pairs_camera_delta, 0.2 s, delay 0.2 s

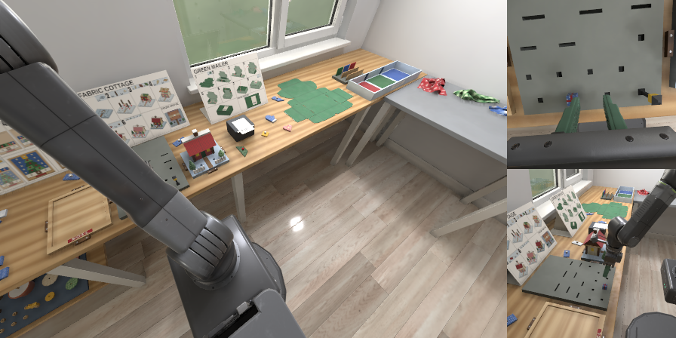R -428 67 727, -8 50 86, 84 -44 33, 35. Base. Camera 706, 0 -60 -80

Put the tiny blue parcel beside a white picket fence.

position x=-28 y=+35 z=+1 rotation rx=-0.3 ry=-0.3 rz=+0.2
